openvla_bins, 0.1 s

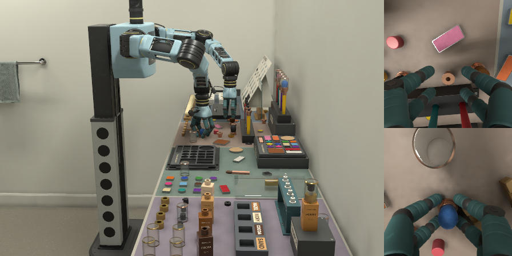R 48 27 2082, 1 96 27, -78 -16 61, 15, tips 19 -16 131, 19 16 131, -19 15 131, -19 -16 131. L 182 -66 2201, 1 96 27, 19 -27 94, 37, tips 19 26 131, 19 -27 131, -19 -27 131, -19 27 131. Base. Camera 1424, -2 -96 -27

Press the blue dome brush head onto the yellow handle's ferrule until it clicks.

128 128 128 128 128 128 13 128 130 128 128 127 128 128 127 128 128 129 128 128 128 128 128 128 128 84 128 128 128 128 128 128 128 128 128 128 128 128 128 128 128
